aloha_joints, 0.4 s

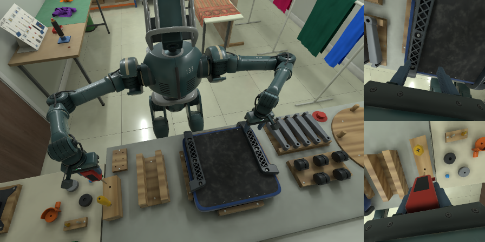R joints 99 67 -83 91 -87 104 -160, 462 -409 274, 1 0 -100, 6 -100 1, 42. L joints 105 76 -98 122 -83 94 -134, 365 326 222, 0 0 -100, 1 -100 0, 60. Torso joints 368. Base. Camera 771 -80 968, -57 8 -82, 18 98 -3
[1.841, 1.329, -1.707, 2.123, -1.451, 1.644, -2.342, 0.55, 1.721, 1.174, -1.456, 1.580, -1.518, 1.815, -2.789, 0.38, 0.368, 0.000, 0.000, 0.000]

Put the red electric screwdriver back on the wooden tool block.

[1.841, 1.330, -1.707, 2.124, -1.451, 1.643, -2.342, 0.55, 1.644, 1.195, -1.475, 1.597, -1.542, 1.728, -2.798, 0.29, 0.368, 0.000, 0.000, 0.000]
